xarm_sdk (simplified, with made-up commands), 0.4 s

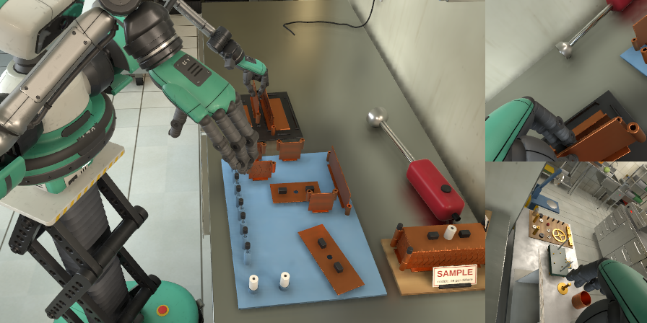R 479 -131 578, 0 0 -100, 100 0 0, 96, tips 15 -12 123, 21 106 124, 4 106 125, -13 107 122, -28 104 102. L 233 607 132, 5 3 -100, -84 -54 -6, 0, tips 15 -39 124, 24 -52 125, 6 -53 125, -10 -42 56, -22 -41 51. Base. Camera 720 -552 990, -31 67 -68, 90 43 1
right.set_servo_cartesian([479.4, -130.7, 577.8, -179.9, 0.0, 90.0])
right.set_gripper_position(850)
right.move_thumb(14.9, -12.0, 123.1)
right.move_index(21.1, 105.6, 124.2)
right.move_middle(3.9, 106.3, 125.3)
right.move_ring(-12.6, 106.7, 121.6)
right.move_little(-28.1, 104.4, 102.2)
left.set_servo_cartesian([233.1, 607.2, 132.5, -176.8, -0.1, -57.3])
left.set_gripper_position(0)
left.move_thumb(14.7, -39.0, 123.9)
left.move_index(23.5, -51.9, 125.3)
left.move_middle(5.9, -52.6, 125.1)
left.move_ring(-10.0, -42.0, 56.4)
left.move_little(-21.7, -41.4, 51.5)
base.move(0.0, 0.0, 0.0)

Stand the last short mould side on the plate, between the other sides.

right.set_servo_cartesian([479.7, -130.8, 577.7, -179.9, 0.0, 90.0])
left.set_servo_cartesian([209.5, 641.4, 95.3, -176.6, -0.1, -56.8])
left.move_thumb(16.1, -51.9, 119.1)
left.move_index(21.7, -44.6, 122.4)
left.move_middle(5.5, -46.8, 122.0)
left.move_ring(-10.1, -42.3, 56.1)
left.move_little(-21.3, -41.4, 51.4)
base.move(0.1, -0.1, 0.0)
